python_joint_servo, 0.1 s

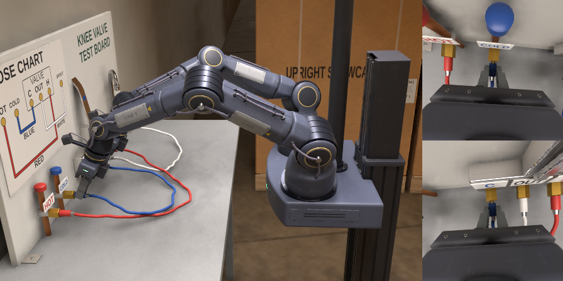R joints -17 71 16 48 -55 54 47, 704 32 78, 45 0 -89, 0 -100 0, 15. L joints 7 55 13 64 -45 42 23, 706 221 78, 44 1 -90, 1 -100 -1, 15. Torso joints 528. Base. Camera 203 1351 701, 10 -92 -38, -99 -10 -3
right.servo_j([-0.299, 1.243, 0.285, 0.838, -0.964, 0.944, 0.813])
right.gripper.move(0.015)
left.servo_j([0.118, 0.951, 0.234, 1.119, -0.789, 0.739, 0.403])
left.gripper.move(0.015)
torso.move(0.528)
base.move(0.000, 0.000, 0.000)

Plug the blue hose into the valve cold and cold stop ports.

right.servo_j([-0.296, 1.292, 0.294, 0.736, -0.957, 0.956, 0.759])
right.gripper.move(0.000)
left.servo_j([0.115, 1.000, 0.243, 1.031, -0.782, 0.753, 0.373])
left.gripper.move(0.000)
